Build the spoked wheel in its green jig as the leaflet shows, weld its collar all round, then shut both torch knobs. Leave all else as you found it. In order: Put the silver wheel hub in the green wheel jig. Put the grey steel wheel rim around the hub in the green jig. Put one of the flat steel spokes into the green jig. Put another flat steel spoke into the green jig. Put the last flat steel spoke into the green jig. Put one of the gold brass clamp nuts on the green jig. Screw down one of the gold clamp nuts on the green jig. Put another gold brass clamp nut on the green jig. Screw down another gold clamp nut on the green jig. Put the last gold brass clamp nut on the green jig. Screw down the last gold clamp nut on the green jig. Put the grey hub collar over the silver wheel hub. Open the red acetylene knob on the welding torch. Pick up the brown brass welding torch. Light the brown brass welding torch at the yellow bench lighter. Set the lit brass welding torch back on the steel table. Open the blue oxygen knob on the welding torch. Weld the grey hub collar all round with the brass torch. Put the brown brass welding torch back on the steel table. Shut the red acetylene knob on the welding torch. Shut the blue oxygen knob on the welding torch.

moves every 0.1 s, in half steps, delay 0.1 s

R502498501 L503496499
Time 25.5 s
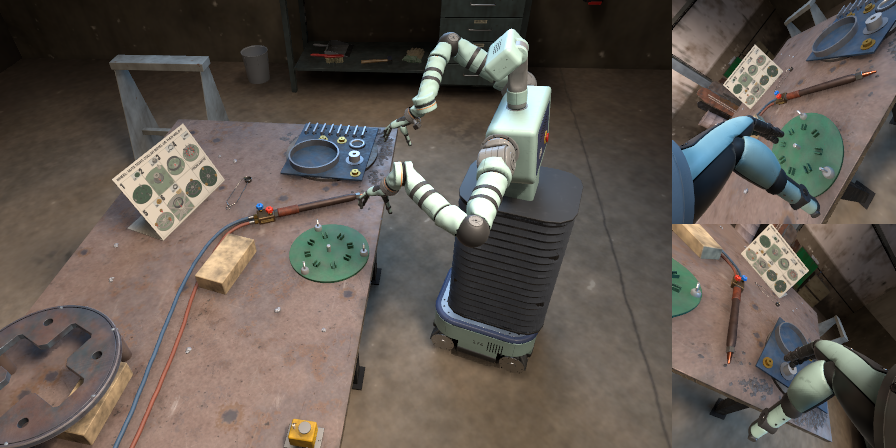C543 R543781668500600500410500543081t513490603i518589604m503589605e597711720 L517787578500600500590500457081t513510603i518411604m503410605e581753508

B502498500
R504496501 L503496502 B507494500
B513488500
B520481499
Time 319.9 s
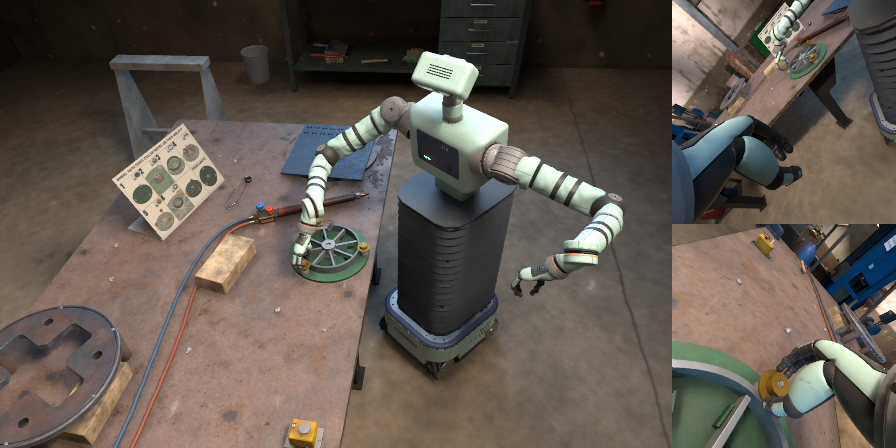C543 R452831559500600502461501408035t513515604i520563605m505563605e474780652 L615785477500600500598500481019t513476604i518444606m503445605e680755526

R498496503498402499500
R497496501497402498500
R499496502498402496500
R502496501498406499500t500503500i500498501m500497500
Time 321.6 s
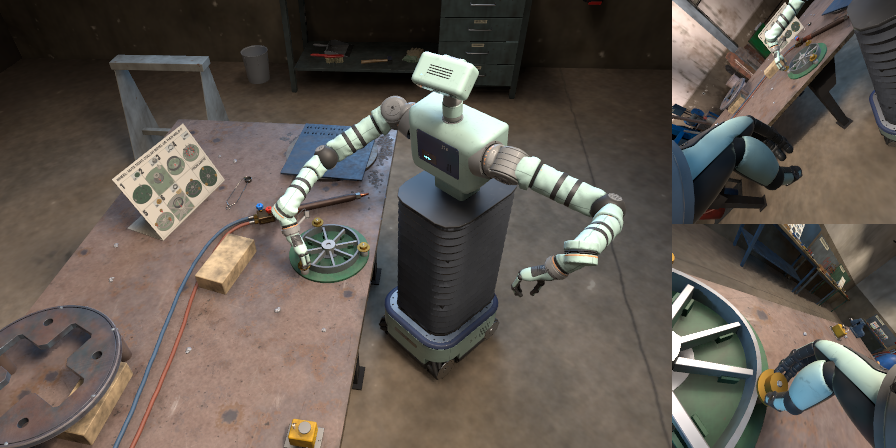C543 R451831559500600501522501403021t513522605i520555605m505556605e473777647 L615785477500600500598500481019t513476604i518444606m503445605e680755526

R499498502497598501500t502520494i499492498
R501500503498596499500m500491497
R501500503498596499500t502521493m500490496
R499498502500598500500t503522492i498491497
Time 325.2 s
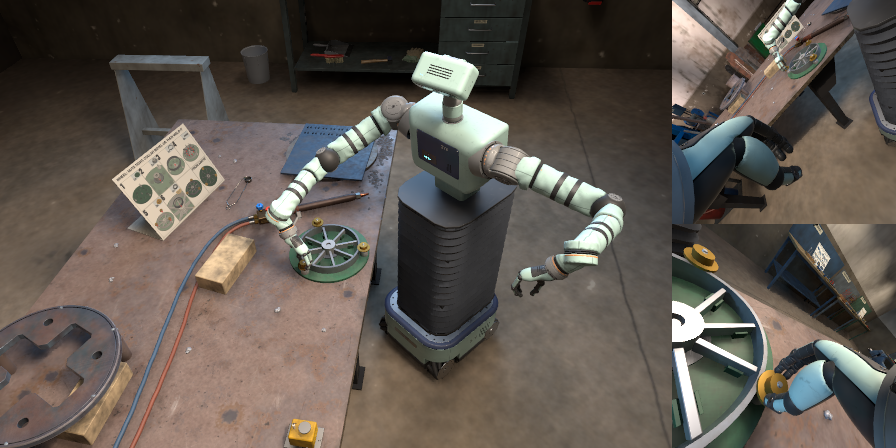C543 R451831559500600500563500422025t513521604i520558605m505559604e476774634 L615785477500600500598500481019t513476604i518444606m503445605e680755526

Rt502522492
R502496501502502501500t502524491i498489497m500489497
R502496501500516500500t502525491i499488497
R502496501500534500500t503525490i499487497m500489497
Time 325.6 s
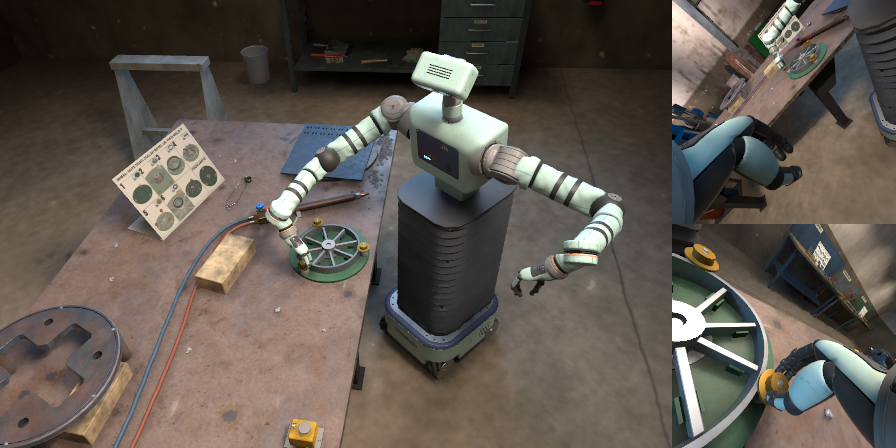C543 R451831559500600500556500417021t512523604i520556605m505556604e475774636 L615785477500600500598500481019t513476604i518444606m503445605e680755526

R502498501500560500500t503527489m499489496
R501498503500584500500t504527489
R501498503498592499500t504524491i498490497m499491497
R502498501498592499500t505526490i497488496m500490496
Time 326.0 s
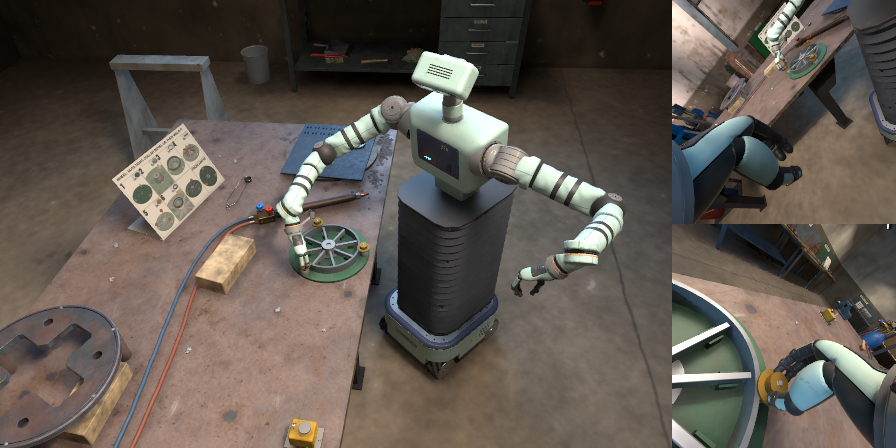C543 R451831560500600501505501400019t511523604i521556605m504555604e472775650 L615785478500600500598500481019t513476604i518444606m503445605e680755526

R502498501500592500500t506529487i497487495m500489495
R502498501500594500500t506530486i497486495m500488495
R502498501499594502500
R500498500499594502500
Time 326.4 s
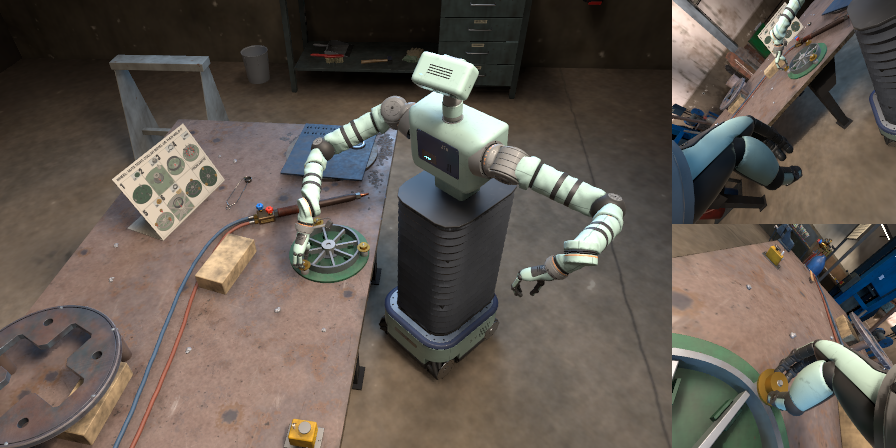C543 R451831560501600500438501421019t511524604i520556605m504555604e472776651 L615785477500600500598500481019t513476604i518444606m503445605e680755526

R499498502500594500500t507530487i498485495
R499498502500596500500
R499498502502594501500
R499498502502594501500e541518419
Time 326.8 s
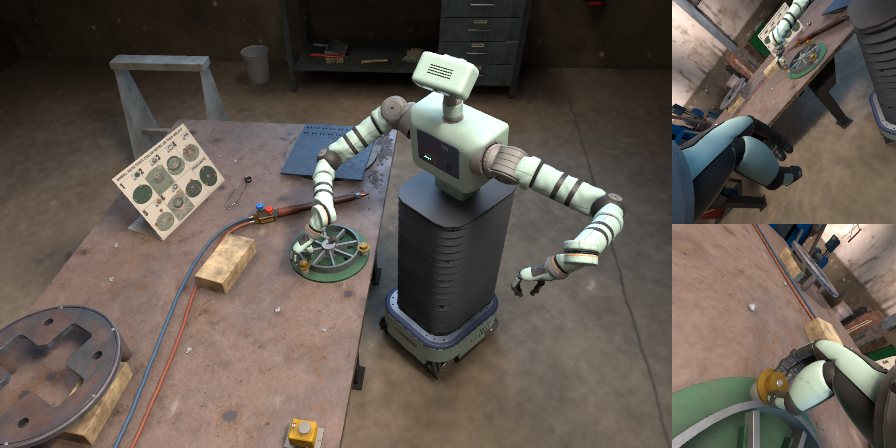C543 R451831560501600499402501482019t512524604i520556605m504555604e479783640 L615785477500600500598500481019t513476604i518444606m503445605e680755526

R499498502502594501500
R498498503502594501500t505523492i498489497m501492497
R498498503503594499500t502508498i499496499m500497499
R498498503503588499500t501500500i500501500m500501500
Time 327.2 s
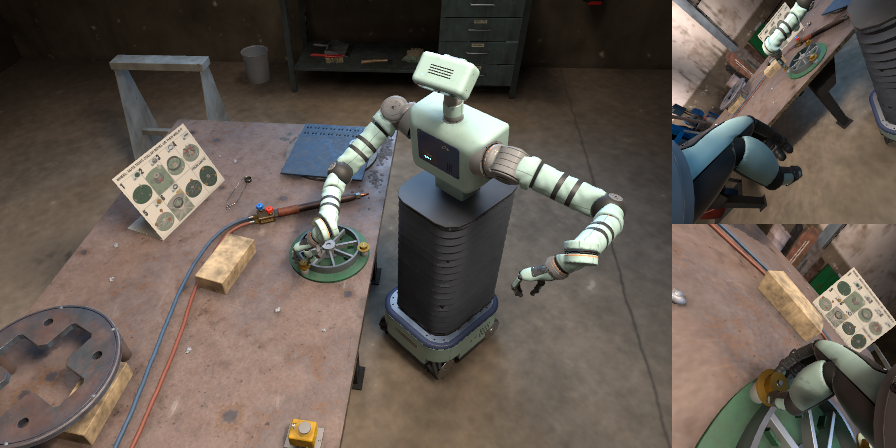C543 R451831560500600499414501552020t511522604i520555605m505554604e489784621 L615785477500600500598500481019t513476604i518444606m503445605e680755526

R501498503502548501500t501500500i500502500m499502500
R502498504502500501500t502500500i500503500m500503500
R499498504502456501500t502499500i500503500m500503500e472514541
R499498504500422500500t502494499i500506500m500506500
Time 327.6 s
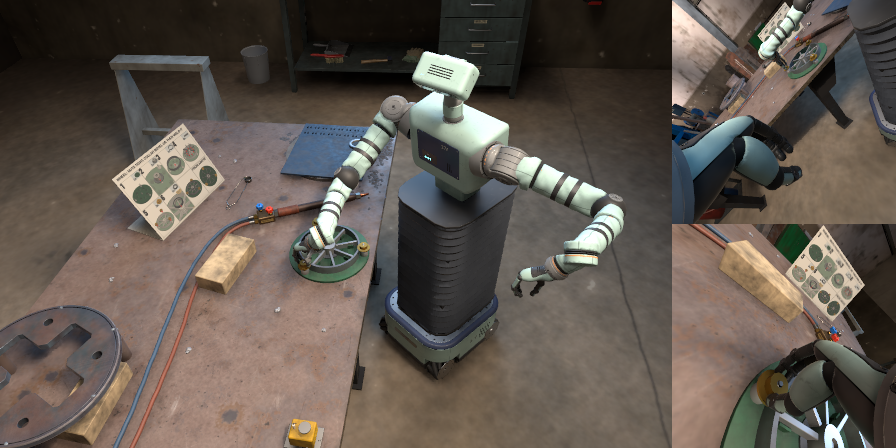C543 R451831559499600499414500550026t511520604i520559605m504558604e490783619 L615785477500600500598500481019t513476604i518444606m503445605e680755526

R501498506501406498500t502493500m501506501
R501498506501404498500i500503501m501504501
R501498503501404498500t500498501
R501498503501404498500e458472573
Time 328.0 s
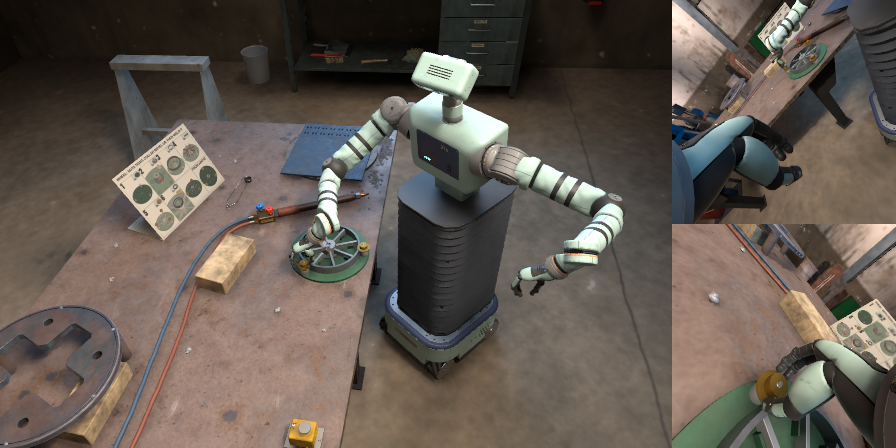C543 R451831559500600500401500489037t513514604i520563606m505563605e479784637 L615785477500600500598500481019t513476604i518444606m503445605e680755526

R501498503500404500500t500502500
R501496503498404499500
R499498504499404497500
R498498503501404498500
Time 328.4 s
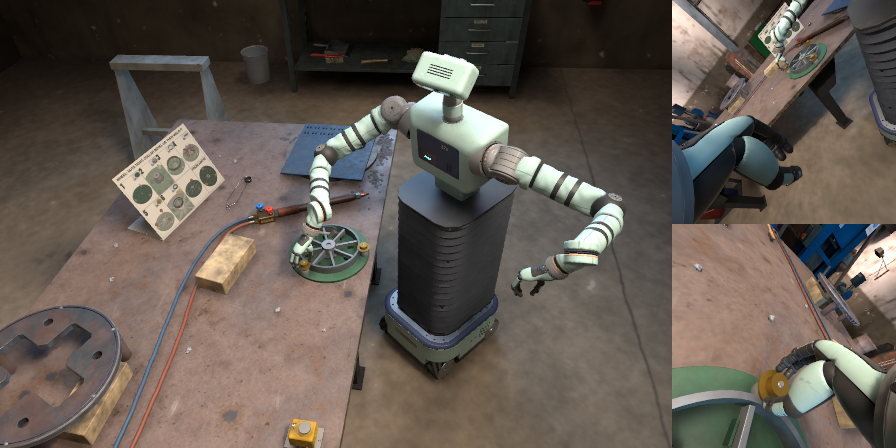C543 R452831559500600501433501426035t513516604i520563606m505564605e473777650 L615785477500600500598500481019t513476604i518444606m503445605e680755526

R499496502498404499500
R501496503498404499500m501499500
R498496503498406499500i500500499
R496496502498406499500
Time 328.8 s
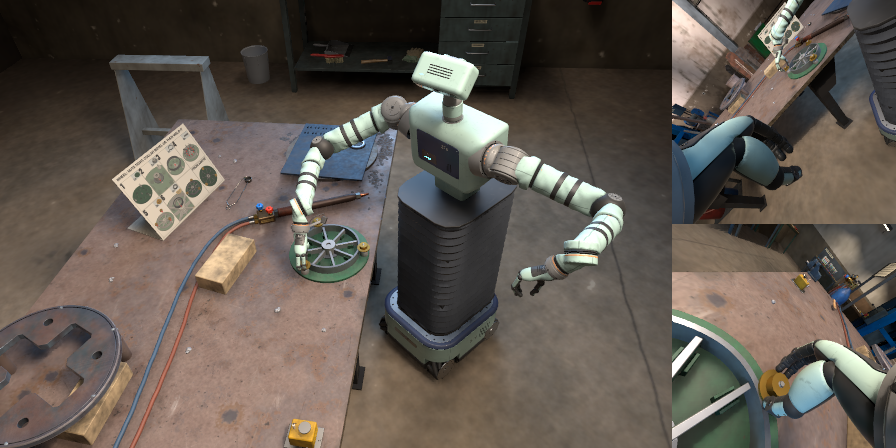C543 R451831559500600501500501400035t513516604i520563606m505564605e471773651 L615785477500600500598500481019t513476604i518444606m503445605e680755526

R499496502498404499500
R502496501498410499500t500502500i500497500m500499500
R503496502498438499500t500508500i500492500
R503496502500468500500t500503500i500497501m500498500
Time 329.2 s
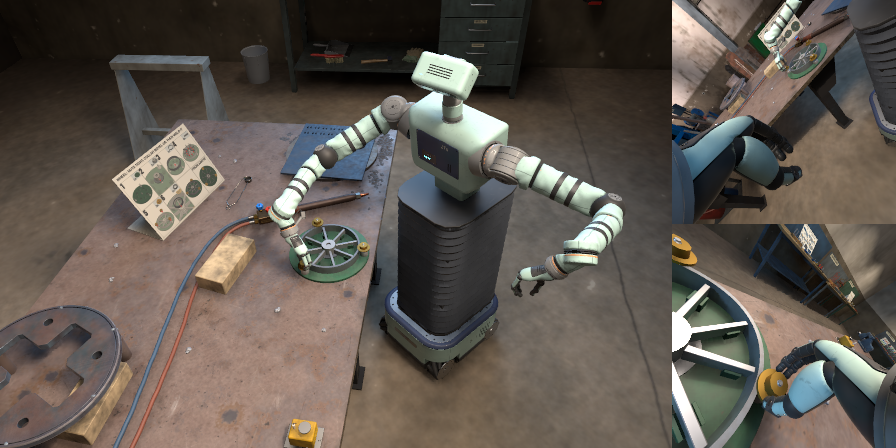C543 R451831559500600500558499419031t513518604i520560605m506563605e475774636 L615785477500600500598500481019t513476604i518444606m503445605e680755526

R501496503502488501500t501513497i499496499m499492498
Rt502524492i499492498m499487496
Rt502526491i499490497m499487496
R503496499500500500500t502526491i499488497m500489497
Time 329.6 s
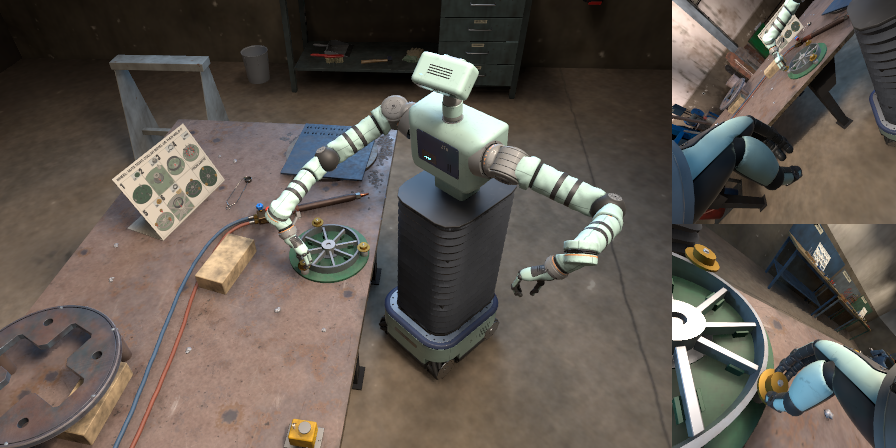C543 R451831560500600500563500422020t514523604i520556605m505556604e475773634 L615785477500600500598500481019t513476604i518444606m503445605e680755526

R503496499t502526490i498488496m500489496
R503496499500502500500t502528489i498487496m500488496
R502498501500516500500t502529488m500488495
R502498501500534500500t502530487i498487496
R502498501500562500500
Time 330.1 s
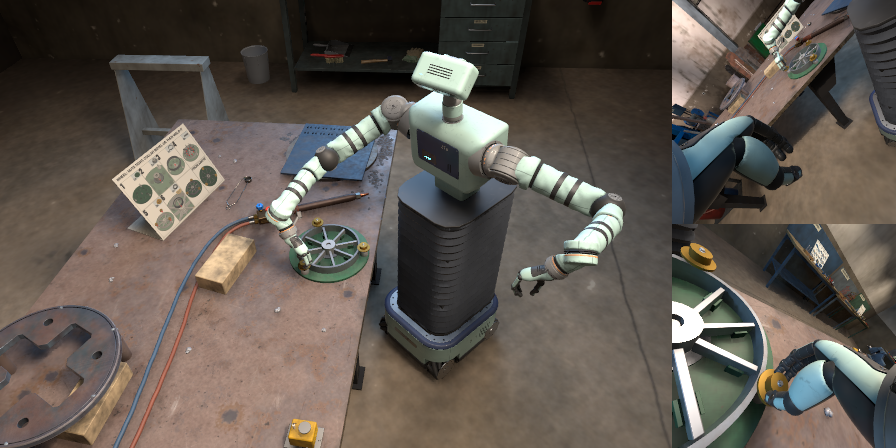C543 R451831559500600501556500417020t513523604i520555604m505555604e474774638 L615785477500600500598500481019t513476604i518444606m503445605e680755526

R500498500500584500500t503531486m499487495
R499498502499592502500
R499498502497594501500
R499498502498594499500
